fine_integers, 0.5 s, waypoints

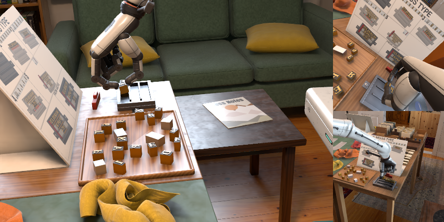R 659 -144 46, -19 -1 -98, 97 15 -19, 6, tips 25 47 155, 25 85 156, 9 64 89, -14 60 80, -31 60 73. Camera 503 997 474, 4 -91 -40, -100 -2 -5
65905,-14363,4594,-19548,-22667,2000,622,2455,4714,15480,2529,8487,15630,938,6446,8885,-1450,6004,7988,-3132,5986,7262

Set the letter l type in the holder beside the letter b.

65978,-14443,3443,-20099,-23373,446,0,2528,5445,15155,2650,7793,15315,941,6448,8876,-1479,6043,7945,-3078,5978,7261
